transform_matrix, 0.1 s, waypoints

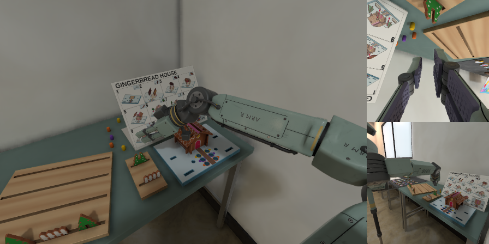R 701 3 180, 41 66 -63, -88 47 -8, 17. Base. Camera 242 -20 539, 80 -19 -57, -23 -97 0
matrix: -0.246 -0.877 0.414 0.701 -0.585 0.475 0.658 0.003 -0.773 -0.080 -0.630 0.180; gripper: 0.017
base: 0.000 0.000 0.000

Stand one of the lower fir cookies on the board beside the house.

matrix: 0.013 -0.922 0.386 0.691 -0.742 0.250 0.622 0.047 -0.670 -0.295 -0.681 0.190
